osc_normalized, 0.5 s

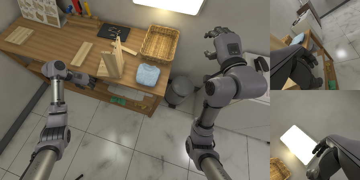R 581 -294 1170, 74 -4 -67, 67 9 73, 45, tips 15 17 124, 23 77 126, 5 77 125, -14 78 122, -34 78 110. L 537 301 846, 0 0 -100, -6 100 0, 36, tips 15 -21 124, 23 -72 125, 5 -72 125, -13 -73 121, -34 -73 109. Base. Head 0 66. Camera 219 0 1528, 41 0 -91, 0 -100 0

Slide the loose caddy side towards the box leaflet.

[0.000, 0.000, 0.000, 0.000, 0.000, 0.000, 0.05, 0.000, 0.000, 0.000, 0.000, 0.000, 0.000, 0.000, 0.000, 0.000, 0.000, 0.000, 0.000, 0.000, 0.000, 0.000, 0.000, 0.000, 0.000, 0.000, 0.000, 0.000, 0.25, 0.000, 0.000, 0.000, 0.000, 0.000, 0.000, 0.000, 0.000, 0.000, 0.000, 0.000, 0.000, 0.000, 0.000, 0.000, 0.474, 0.719, -0.179, 0.000, 0.000]
